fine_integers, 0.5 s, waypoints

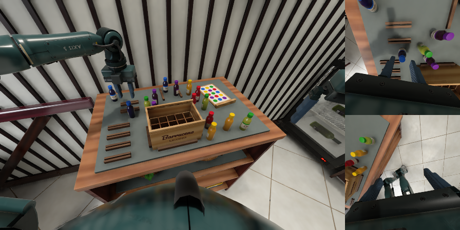R 335 -335 231, 0 0 -100, -43 -90 0, 110. L 542 240 136, 0 0 -100, 8 -100 0, 40. Base. Head 5 45. Camera 110 7 466, 70 6 -71, 9 -100 0
33548,-33549,23108,30633,-6858,8,11000,54184,24025,13588,31371,1268,19,4023,0,0,0,868,7864

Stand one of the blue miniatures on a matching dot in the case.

33564,-33582,23079,30667,-6727,-8,11000,54049,23955,10709,31368,1279,28,2801,-43,34,3,847,7864
